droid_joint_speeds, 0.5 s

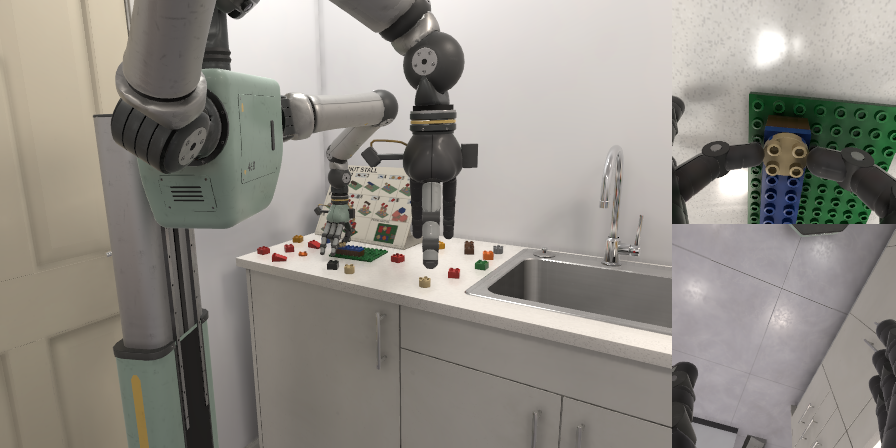R joints -32 145 40 120 -59 33 73, 462 -231 293, 0 0 -100, 0 100 0, 126, tips 0 -75 145, 23 74 147, 0 74 147, -23 74 147. L joints 98 43 113 97 61 4 21, 142 677 32, -1 -2 -100, 33 94 -3, 27, tips 0 24 127, 23 -78 145, 0 -21 130, -23 -88 140. Torso joints 853. Base. Camera 476 -904 468, -21 95 -22, 98 21 -3

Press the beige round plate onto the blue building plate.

[0.00, 0.00, 0.00, 0.00, 0.00, 0.00, 0.00, 0.00, 0.000, 0.000, 0.000, 0.000, 0.000, 0.000, 0.000, 0.000, 0.000, 0.000, 0.000, 0.000, 0.04, -0.02, -0.07, 0.04, 0.04, 0.02, -0.01, 0.64, 0.000, 0.021, 0.003, 0.000, -0.026, -0.014, 0.000, -0.024, -0.001, 0.000, -0.013, -0.010, 0.000, 0.000, 0.000, 0.000]
